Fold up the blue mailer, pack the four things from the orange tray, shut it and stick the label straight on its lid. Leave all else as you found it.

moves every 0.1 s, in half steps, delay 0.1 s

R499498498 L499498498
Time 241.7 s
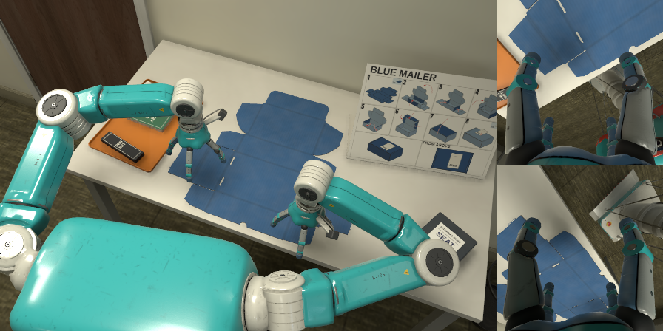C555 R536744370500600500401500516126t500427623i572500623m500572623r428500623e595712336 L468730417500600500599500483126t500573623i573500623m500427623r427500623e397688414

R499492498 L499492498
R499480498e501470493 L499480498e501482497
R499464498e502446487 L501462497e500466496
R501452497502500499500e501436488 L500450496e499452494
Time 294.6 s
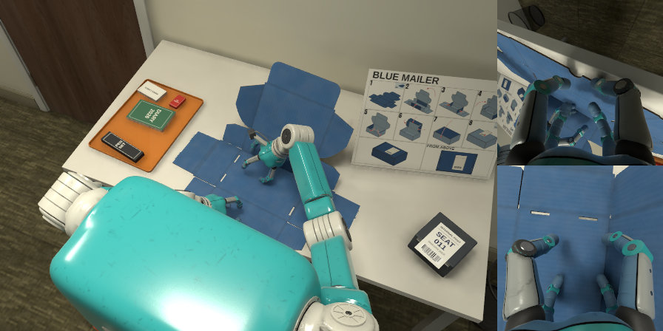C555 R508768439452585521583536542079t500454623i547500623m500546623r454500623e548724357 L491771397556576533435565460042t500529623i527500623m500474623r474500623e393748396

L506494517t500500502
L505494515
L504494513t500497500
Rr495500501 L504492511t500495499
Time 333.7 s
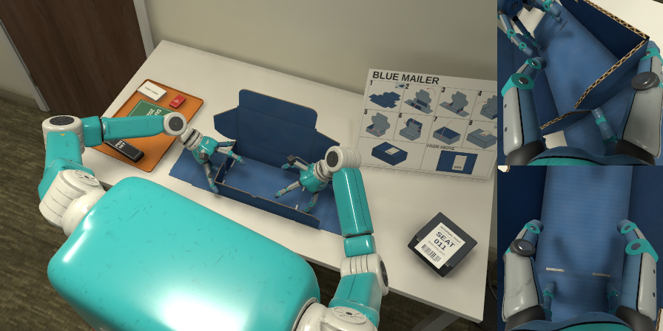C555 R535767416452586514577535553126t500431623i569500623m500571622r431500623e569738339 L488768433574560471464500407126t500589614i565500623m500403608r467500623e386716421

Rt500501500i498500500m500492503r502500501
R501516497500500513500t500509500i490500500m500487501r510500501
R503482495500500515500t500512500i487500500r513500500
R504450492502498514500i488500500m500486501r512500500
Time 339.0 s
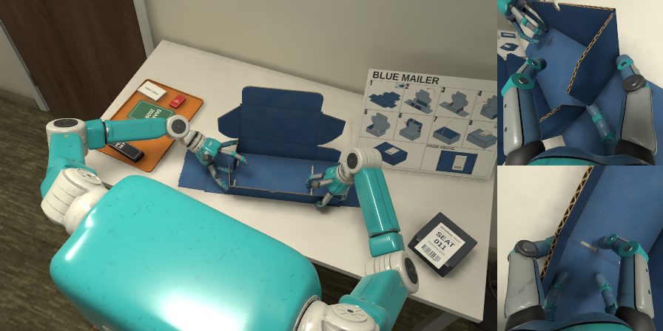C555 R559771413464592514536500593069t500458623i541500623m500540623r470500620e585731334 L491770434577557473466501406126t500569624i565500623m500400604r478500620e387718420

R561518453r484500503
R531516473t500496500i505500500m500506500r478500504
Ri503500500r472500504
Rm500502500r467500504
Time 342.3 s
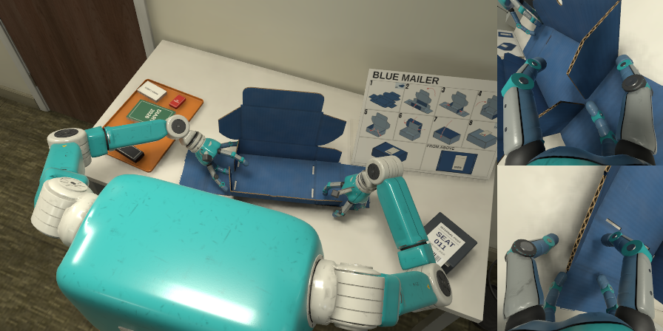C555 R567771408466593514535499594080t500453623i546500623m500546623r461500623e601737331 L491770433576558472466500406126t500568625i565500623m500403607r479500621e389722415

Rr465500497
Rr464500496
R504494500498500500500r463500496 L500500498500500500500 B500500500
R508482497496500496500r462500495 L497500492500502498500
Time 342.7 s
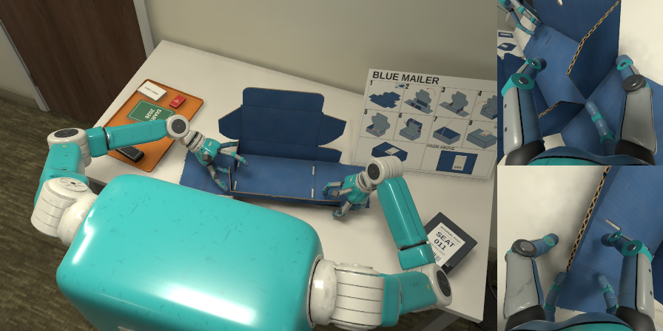C555 R567770408466593514535499594080t500453623i546500623m500546623r459500623e602737332 L491770433576558472466500406126t500568625i565500623m500403608r479500621e388721415

R513480511498498498500r470500494 L495504490500506498500r486500501
R521486548498488500500r488500496 L493508491m500506505r486500501
R529492583500480500500r513500503
R533496599500478502500r525500505 Lr483500502
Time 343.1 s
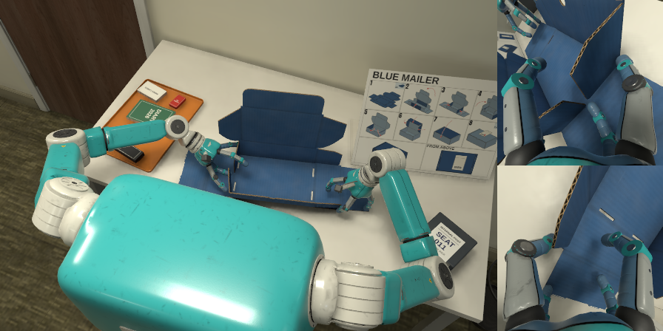C555 R571767415467594510529500596080t500453623i546500623m500546623r424500618e601732342 L490769432577558471465500406126t500568625i565500623m500404609r475500621e388722415

R530496595500478502500r526500504 Lm500506505r481500503
R528496594500478500500r518500501 Lm500507505
R515498581500482498500r509500500
R481498548
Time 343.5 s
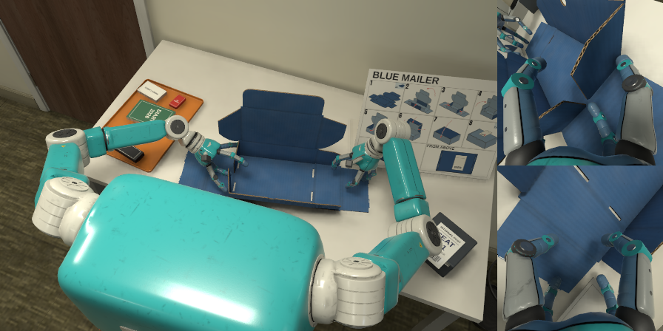C555 R577767435465594504513501599080t500453623i546500623m500546623r451500623e593720363 L490769432577557471465499406126t500568625i565500623m500405609r474500622e388722415

R455498513502498498500
R454498481
R463500458
R472500443
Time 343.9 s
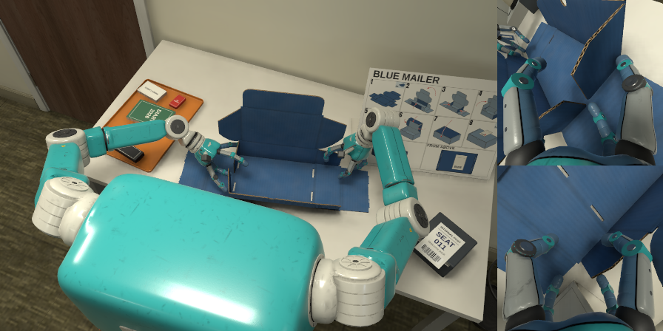C555 R569767436466594504510500599080t500453623i546500623m500546623r453500623e592724361 L490769432577557471465499406126t500568625i565500623m500405609r474500622e388722415

R471498435
R460498442
R443498456
R433500473 Lm500505503r486500500
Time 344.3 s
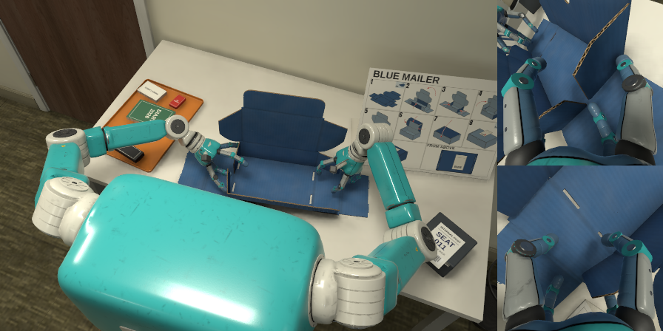C555 R560767423466594504511499599082t500453623i546500623m500549623r453500623e595731351 L490769432576558471465500406126t500569624i565500623m500409612r473500622e388721415

R429498491 Lm500504503r485500501
R429496512m500496500 Lm500503502r484500501
R430494527m500493500 Lm500504502r481500502
R440492541m500491500 Lm500506503
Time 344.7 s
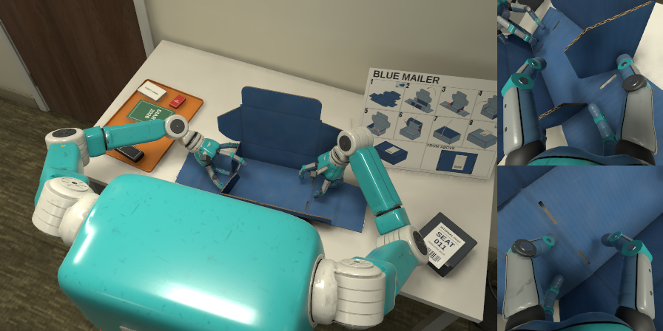C555 R549766423466594505513499599086t500453623i546500623m500552623r452500623e589733355 L490769432576558471465500406126t500570624i565500623m500410613r473500621e387721415

R450494541m500490501 Lm500507504r481500502
R463498526m500490501r503500501
R473500509m500490500r505500501 Lr484500501
Rm500490500r507500502 Lr481500501
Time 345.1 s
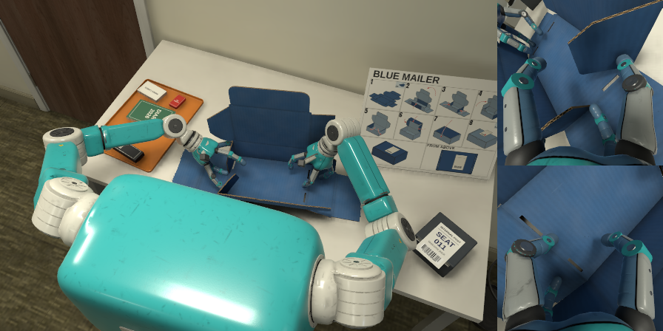C555 R543765429466594505514500599083t500453623i546500623m500550623r448500622e586731360 L489769433576559473467499406126t500569624i565500623m500409611r470500622e386720415

Rm500490500r508500502
Rm500489500r509500502
Rr510500501
Rm500489500r511500501 Lr481500501
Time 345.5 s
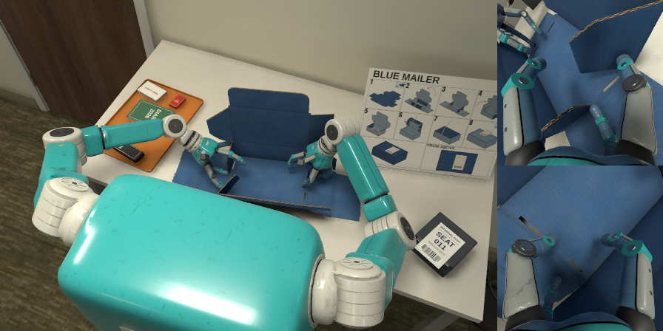C555 R543765429466594505514500599083t500453623i546500623m500549623r448500623e585731360 L489768433576559473467499406126t500569624i565500623m500409611r470500622e386720415

Rm500488500r512500501
Rr513500501
Rm500487499
Rr514500500
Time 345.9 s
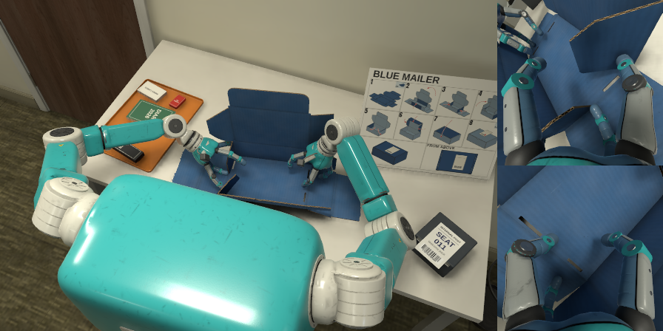C555 R543765430466594505514500599082t500453623i546500623m500549623r450500623e585731360 L489768433576559473467499406126t500569624i565500623m500409611r470500622e386720415

Rm500487499r514500500
Rr514500500
R481490496m500487499r510500500
R489456487m500487499
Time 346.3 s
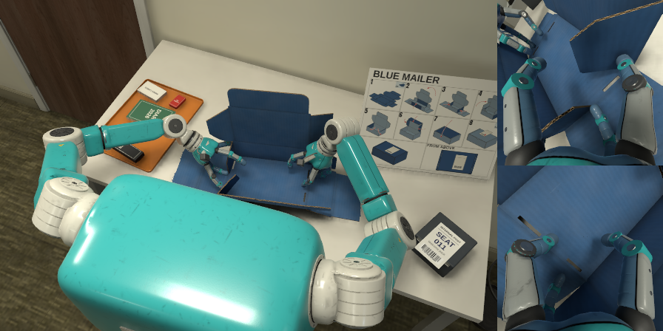C555 R543765430466594505514500599081t500453623i546500623m500548623r461500623e586731360 L489768433576559473467499406126t500569624i565500623m500409611r470500622e386720415

R496422480r500500501e523472508
R504402483500494502500m500486498r497500501e542446514 Lr485500502
R523408492501496506500m500488498r494500501e553436506 Lr481500502
R560444496502496518500r492500501e554460480 Lr481500502
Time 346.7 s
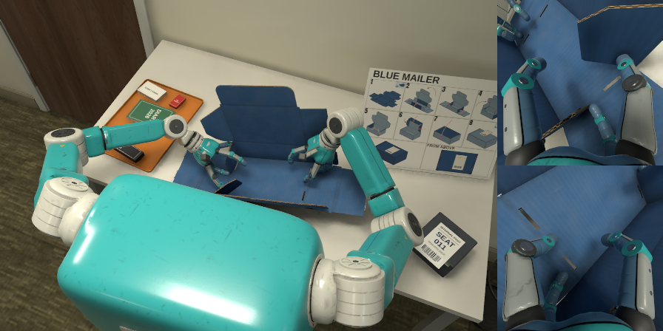C555 R544749426465593504512500599073t500453623i546500623m500539623r462500623e593722362 L490769432576558471466499406126t500569624i565500623m500409611r472500621e387721415

R588480495503498530500m500498500r492500500
R602502495504500536500m500504501 Lt500501500
R602508497506500534500m500509501 Lm500506503r481500502
R600516495505500528500m500510501
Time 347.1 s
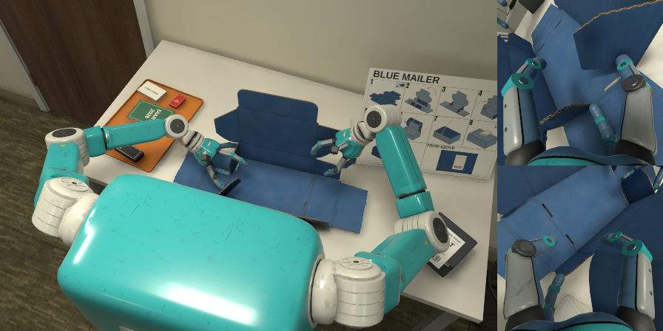C555 R562745425445584506511500599071t500453623i546500623m500537622r454500624e602722353 L490769432576558471465499406126t500569625i565500623m500413614r471500622e388721415

R598524494502500522500
R592536492501500512500
R578538492500500504500m500502500
R544524493
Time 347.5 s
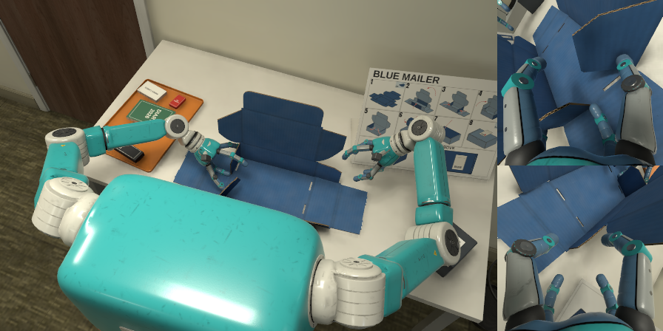C555 R584752424434575507511500599079t500453623i546500623m500546623r453500623e605721349 L490769432576558471465499406126t500569625i565500623m500414614r471500622e388721415

hold
hold
hold
hold
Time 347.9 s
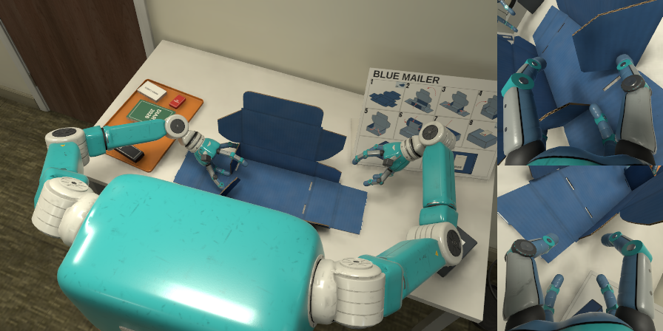C555 R585753424435575507511500599080t500453623i546500623m500546623r453500623e605720349 L490769432576558471465499406126t500569625i565500623m500414614r471500622e388721415

hold
R500500502
hold
R500500502
R500498502
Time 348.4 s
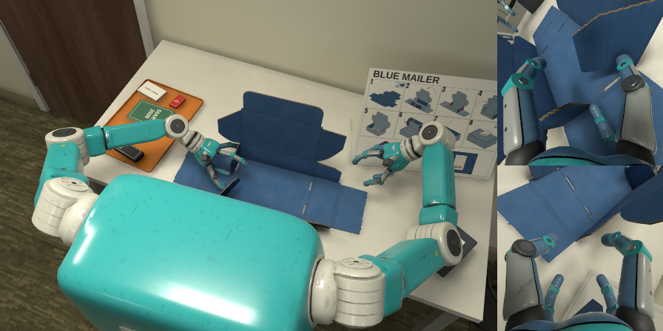C555 R585753424435575507511500599080t500453623i546500623m500546623r453500623e605720350 L490769432576558471465499406126t500569625i565500623m500414614r471500622e388721415

hold
R493492495500502500500t500505500i495500500m500495500r505500500
R471478475500508500500
R453466457500514500500t500505500i495500500m500495500
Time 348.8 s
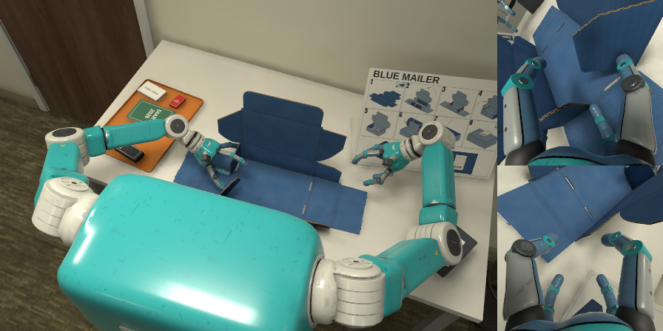C555 R584752423435575508512500599076t500455623i544500623m500545623r455500623e606722346 L490769432576558471465499406126t500569625i565500623m500414614r471500622e388721415

R444460450500518500500t500505500i495500500m500495500r505500500
R445460454500520498500t500505500i495500500m500495500r505500500
R452466465498522496500t500505500i495500500m500495500r505500500
R461474476498524496500t500505500i495500500m500495500r505500500
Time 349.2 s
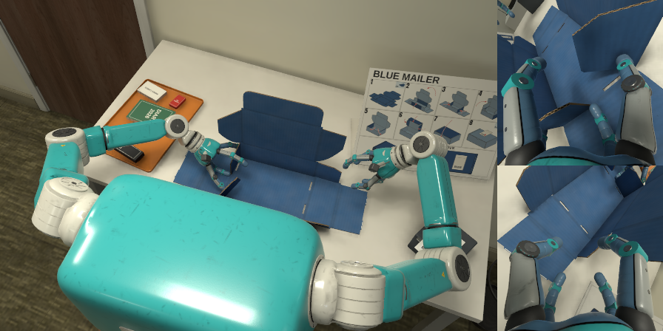C555 R573744413438576517526500597064t500461623i539500623m500539623r461500623e609727334 L490769432576558471465499406126t500569625i565500623m500414614r471500622e388721415

R469484489497526494500t500505500i495500500m500495500r505500500
R476490499497528490500t500505500i495500500m500495500r505500500
R481494506495528488500t500505500i495500500m500495500r506500500
R485498512495528490500t500505500i495500500m500495500r506500500
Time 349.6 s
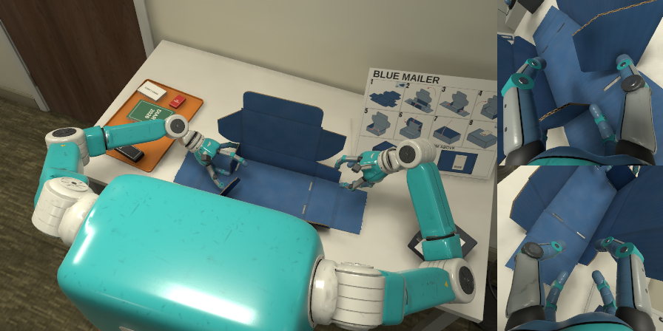C555 R567742411447580527545500589053t500467623i534500623m500534623r466500623e610727332 L490769432576558471465499406126t500569625i565500623m500414614r471500622e388721415

R487498513497528490500t500505500i495500500m500495500r506500500
R490500515497526488500t500505500i495500500m500495500r506500500
R490502515495526488500t500505500i495500500m500495500r506500500
R490502515495528488500t500505500i495500500m500495500r506500500
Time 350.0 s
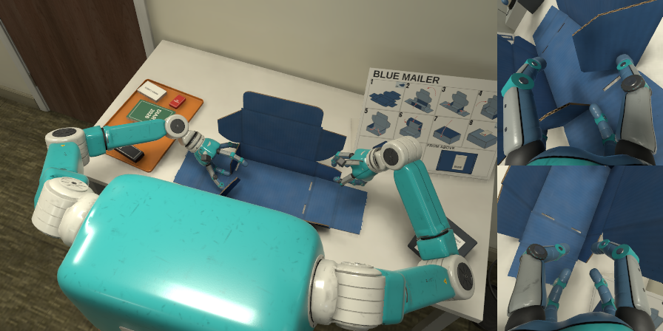C555 R564742414460585534562498579042t500473623i528500623m500528623r473500624e609727334 L490769432576558471465499406126t500569625i565500623m500414614r471500622e388721415

R490500517495528488500t500505500i495500500m500495500r506500500
R490502515495528488500t500505500i495500500m500495500r506500500
R492502517497528488500t500505500i495500500m500495500r506500500
R492502517495528488500t500505500i495500500m500495500r506500500
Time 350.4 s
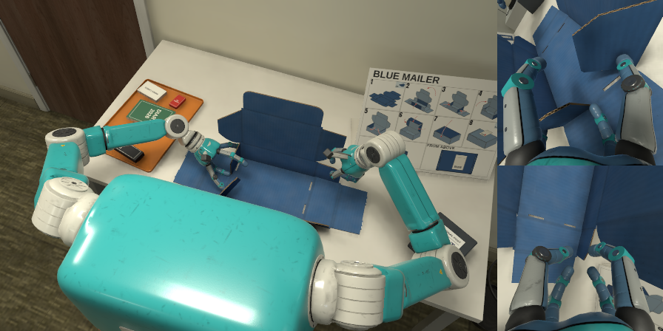C555 R562743417475589538577495564030t500479623i523500623m500523623r479500624e607726340 L490769432576558471465499406126t500569625i565500623m500414614r471500622e388721415

R490500517495528486500t500505500i495500500m500495500r506500499
R489500513497524488500t500505500i495500500m500495500r506500499
R495500507499514494500t500505500i495500500m500495500r506500500
Rt500505500i495500500m500495500r505500500
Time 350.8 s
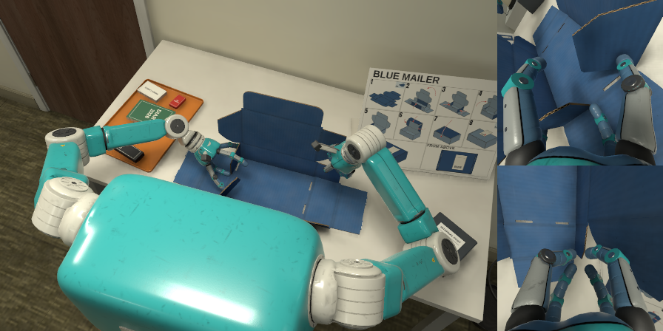C555 R561743420490592539587489549019t500485623i517500623m500517623r486500623e604726346 L490769432576558471465499406126t500569625i565500623m500414614r471500622e388721415

Rt500505500i495500500m500494500r505500500
Rt500505500i495500500m500494500r506500500
Rt500505500i495500500m500494500r506500500
R500498502t500505500i494500500m500494500r506500500
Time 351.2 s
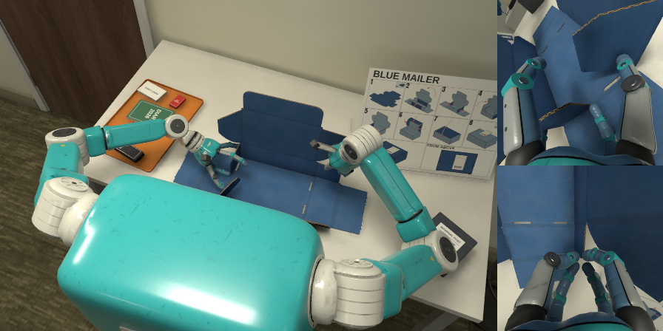C555 R561743420490592539587489548006t500492623i511500624m500511624r492500624e604726346 L490769432576558471465499406126t500569625i565500623m500414614r471500622e388721415

R511504525t500505500i494500500m500494500r506500500
R527510562t500505499i494500499m500493499
R532526571498500500500t500503498i496500498m500496498r506500497
R526542556t500507496i492500495m500491495r510500494 Lr489500501
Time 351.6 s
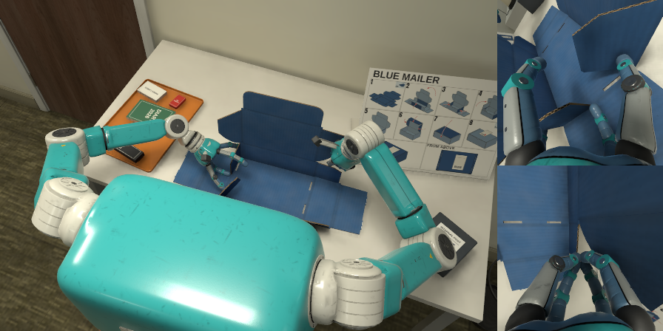C555 R564745429490592538587490548001t500493625i508500624m500508625r493500626e602725350 L490769432576558471465499406126t500569625i565500623m500413613r471500622e388721415

R515558533t500507497i492500496 Lr483500501
R507568513 Lr482500501
R495562494 Lr481500502
R484548480t500506496
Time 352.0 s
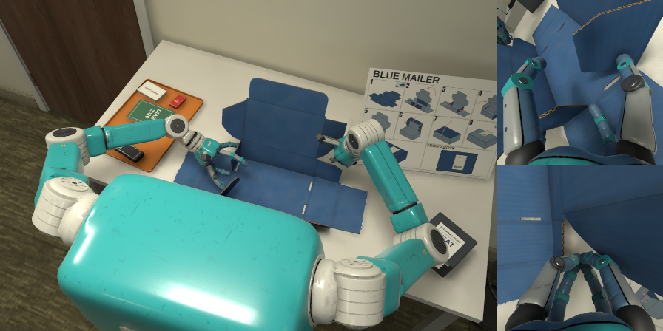C555 R567759434490592538587490548000t500494624i507500624m500507624r493500625e599729349 L490769432576558471465499406126t500569625i565500623m500410612r472500622e388721415

R474532467t500505497i493500496r509500495
R465518455t500517488i476500483m500475482r526500481
R459508450t500527478i464500466m500463465r538500463 Lr484500501
R459502450500498498500t500532472i460500457m500459456r542500454 Lm500505503r483500501
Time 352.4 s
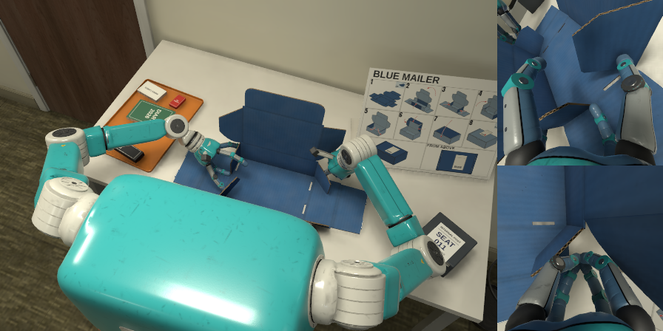C555 R561763427489592538587490548000t500495624i506500623m500506623r494500624e599734343 L490769432576558471465500406126t500569625i565500623m500414614r471500622e388721415

R455498458i461500458 Lm500506503r482500501
R449498473t500530473m500461458 Lr481500502
R443498496t500530473e478508520 Lm500507503
R441498516e472504535
